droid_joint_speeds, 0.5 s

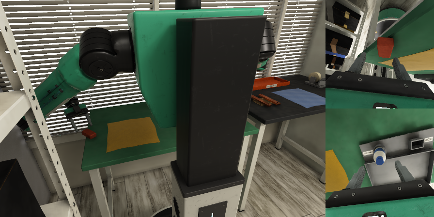R joints 63 42 -71 113 -108 98 -114, 518 -177 192, -1 0 -100, 0 -100 0, 77. L joints 30 51 -37 75 85 -114 43, 459 442 56, -59 -32 -74, 48 -88 0, 68. Torso joints 734. Base. Camera -478 202 580, 87 -20 -45, -24 -97 -3

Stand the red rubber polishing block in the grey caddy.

[0.00, 0.00, 0.00, 0.01, 0.00, 0.00, 0.00, 0.30, 0.56, -0.15, -0.65, -0.89, 0.42, -0.02, -0.23, 0.38, 0.000, 0.000, 0.000, 0.000]
